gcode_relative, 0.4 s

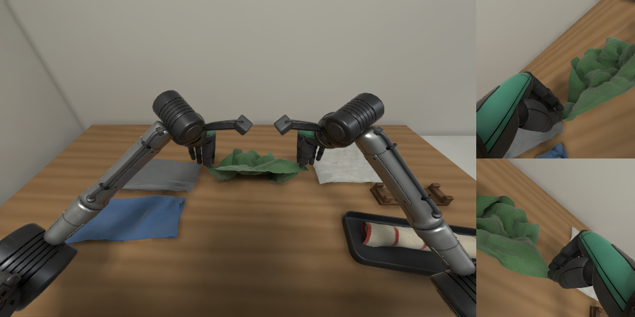R 506 -166 1000, 4 0 -100, 100 -3 4, 0, tips 13 40 125, 17 52 126, 3 50 126, -13 47 122, -28 49 109. L 509 75 998, 3 0 -100, -100 3 -3, 0, tips 13 -40 124, 19 -52 126, 4 -45 124, -13 -47 122, -28 -49 109. Base. Head 0 35. Camera 129 0 1336, 76 0 -65, 0 -100 0

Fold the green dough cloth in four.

T1 G91 G1 X-30.3 Y0.7 Z-25.6 A0.0 B2.6 C0.0 S0.5
T2 G91 G1 X-30.6 Y0.9 Z-24.8 A-0.1 B2.7 C0.0 S0.0
